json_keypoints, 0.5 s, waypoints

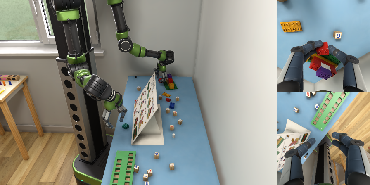R 374 -365 1017, 1 0 -100, -50 -87 0, 43, tips 0 -31 145, 12 30 147, -12 30 147. L 312 445 821, -6 -1 -100, -88 46 5, 19, tips 0 19 144, 12 -12 144, -12 -23 147. Base. Camera 841 -1066 1693, -37 77 -53, 91 42 -3
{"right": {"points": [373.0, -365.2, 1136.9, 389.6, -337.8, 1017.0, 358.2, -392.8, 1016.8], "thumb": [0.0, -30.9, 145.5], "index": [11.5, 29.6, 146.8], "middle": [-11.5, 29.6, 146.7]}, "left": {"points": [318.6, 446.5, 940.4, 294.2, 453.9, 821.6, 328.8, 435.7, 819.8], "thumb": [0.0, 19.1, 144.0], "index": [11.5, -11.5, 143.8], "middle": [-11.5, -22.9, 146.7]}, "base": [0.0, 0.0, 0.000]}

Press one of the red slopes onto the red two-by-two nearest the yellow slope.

{"right": {"points": [372.8, -365.2, 1137.0, 389.7, -337.4, 1017.1, 357.8, -393.2, 1016.9], "thumb": [0.0, -31.1, 145.5], "index": [11.5, 30.5, 147.0], "middle": [-11.5, 30.5, 147.0]}, "left": {"points": [313.9, 450.6, 959.4, 303.7, 465.9, 840.2, 326.3, 474.4, 841.9], "thumb": [0.0, 10.7, 140.6], "index": [11.5, -10.5, 143.8], "middle": [-11.5, -7.9, 142.7]}, "base": [0.0, 0.1, 0.000]}
